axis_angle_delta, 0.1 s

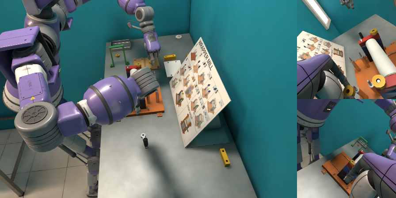R 365 -262 233, 0 0 -100, -27 96 0, 26, tips 15 19 124, 15 75 125, 7 43 74, -10 40 66. L 458 95 163, 0 0 -100, -24 97 0, 10, tips 16 -28 124, 16 -62 126, 7 -45 63, -11 -44 55. Base. Camera 408 -871 878, 1 70 -71, 99 -9 -7

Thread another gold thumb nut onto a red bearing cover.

right position: 0.0 0.0 0.0; rotation: 0.62 -0.78 0.03 0.1; gripper: 2.6; thumb: 0.0 0.0 0.0; index: 0.0 -0.1 0.0; middle: 0.0 0.0 0.0; ring: 0.0 0.1 -0.1
left position: -2.2 -5.7 1.7; rotation: -0.06 0.00 -1.00 8.0; gripper: 0.0; thumb: 0.3 -1.8 -0.5; index: 0.2 1.7 -0.6; ring: 0.0 0.0 0.0
base: 0.0 0.0 0.0
